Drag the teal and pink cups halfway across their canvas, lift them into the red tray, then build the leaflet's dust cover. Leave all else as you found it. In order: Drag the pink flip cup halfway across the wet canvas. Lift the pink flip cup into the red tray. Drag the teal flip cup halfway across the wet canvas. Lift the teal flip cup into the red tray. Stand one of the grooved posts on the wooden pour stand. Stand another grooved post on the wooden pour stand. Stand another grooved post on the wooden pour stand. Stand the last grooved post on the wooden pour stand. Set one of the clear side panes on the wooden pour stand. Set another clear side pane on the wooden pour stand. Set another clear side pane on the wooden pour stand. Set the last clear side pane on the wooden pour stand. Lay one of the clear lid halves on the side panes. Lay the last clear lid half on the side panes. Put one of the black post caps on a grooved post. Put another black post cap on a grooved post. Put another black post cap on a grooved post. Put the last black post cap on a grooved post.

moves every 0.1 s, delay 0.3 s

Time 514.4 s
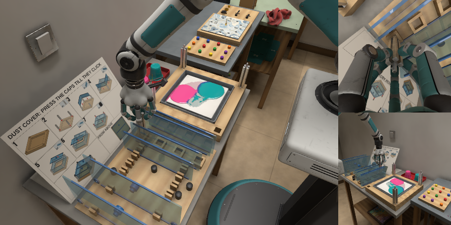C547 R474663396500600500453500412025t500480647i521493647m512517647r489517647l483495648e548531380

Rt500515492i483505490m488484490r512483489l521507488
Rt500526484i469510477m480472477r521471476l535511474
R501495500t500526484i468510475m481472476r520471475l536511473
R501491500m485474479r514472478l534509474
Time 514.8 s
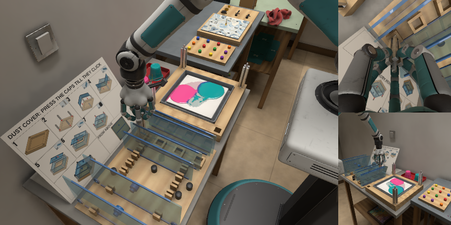C547 R474664396500600500453500412023t500481646i519494646m511516646r489516646l483495646e548532380

R501482500t500526483i470507477r512473480l534505475
R502472500m486474480r511473480
R503461500t500528481i468508475m486473477r512471477l536505472
R505455501t500531478i465509471m484470473r514468473l539506467
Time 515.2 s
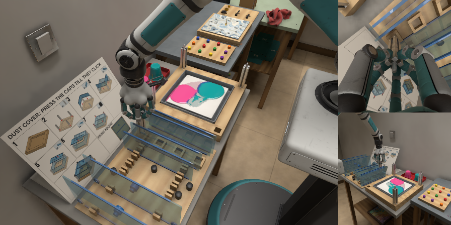C547 R474659396500600501453500412017t500481646i517496645m507514644r494514644l485498646e549530380

R512454501t500534475i462510466m482467468r516466468l542507461
R521456501t500534474i460511463m481466466r517464466l544507459
R532462502
R541470502m482467467r516465467
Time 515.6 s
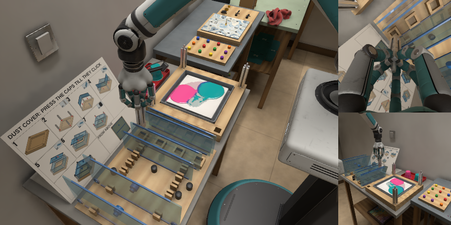C547 R476643396500600500453500412017t500481646i517496645m507513644r494514644l485498646e558520378

R549480502
R552488502500499499500
R554497502t500535473m483467468r515464467l544507458
R555503502
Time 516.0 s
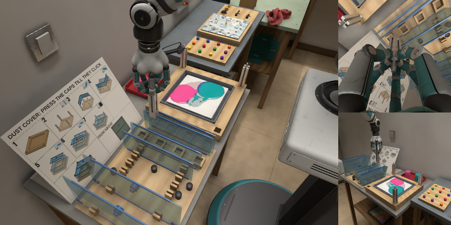C547 R492630397499600500453500412016t500481646i517496645m507513644r495514644l486497646e574509376

R556507503501500499500
R555509503r514464468l544506458
R553514502
R550520502m484466469r513464469
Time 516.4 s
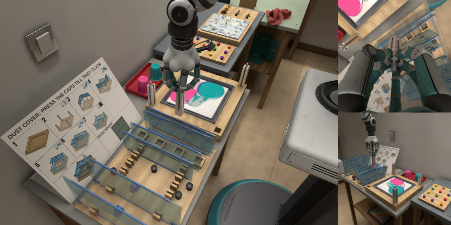C547 R518631398500600501454501411016t500481646i517496645m507513644r494514644l486497646e590502374

R546527502
R541532502
R533532501501499499500m485467469r512464469l544506457
R525527501
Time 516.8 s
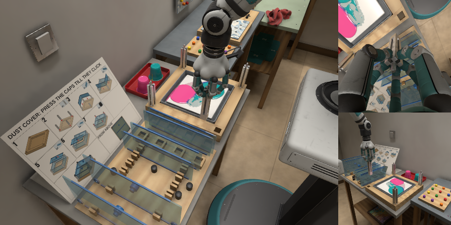C547 R536639398500600501454501411016t500481646i517496645m507513644r494513644l485497646e598500373

R515519501t501535472m486467470r511464469
R508512501
R503505501
Ri460511462m487467471r510464470l545505457
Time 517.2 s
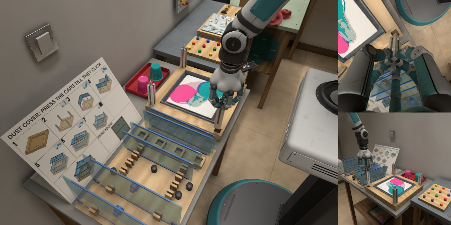C547 R547651399501600502454502411016t500481646i517496645m507513644r494513644l485497646e594501376

hold
hold
R500500500500502500500t501536472m488467472r509464471
R500503500500504501500
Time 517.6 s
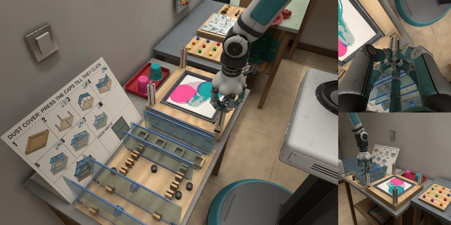C547 R548653399501600502454502411016t500481646i517496645m507513644r494513644l485497646e593502376

R500504501501505501500
R501505501501504501500t501536471m489467472r508464471
R501505501
R501505501t501536471m489467473r507464472l545505456
